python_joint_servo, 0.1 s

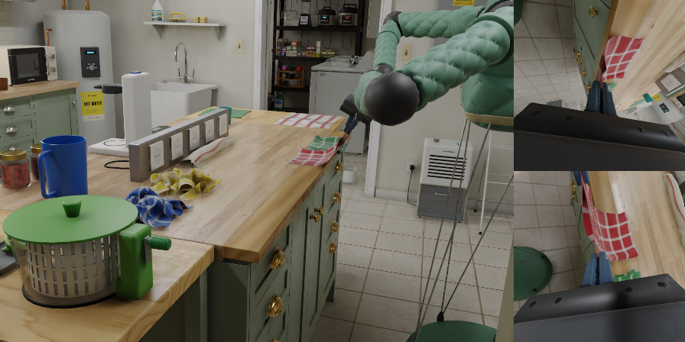R joints 93 49 -123 140 29 -42 20, 528 -59 1054, 36 53 -76, 91 -1 42, 3. L joints 59 58 -85 141 42 -60 -8, 528 101 1052, 38 -44 -82, 91 -1 42, 3. Torso joints 858. Base. Camera 272 1827 1400, 31 -91 -28, -94 -33 2
right.servo_j([1.622, 0.864, -2.147, 2.447, 0.511, -0.739, 0.342])
right.gripper.move(0.003)
left.servo_j([1.034, 1.015, -1.482, 2.467, 0.726, -1.054, -0.136])
left.gripper.move(0.003)
torso.move(0.858)
base.move(0.000, 0.000, 0.000)

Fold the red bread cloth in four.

right.servo_j([1.671, 0.853, -2.165, 2.444, 0.616, -0.715, 0.319])
right.gripper.move(0.000)
left.servo_j([1.058, 1.012, -1.474, 2.464, 0.807, -1.067, -0.144])
left.gripper.move(0.000)
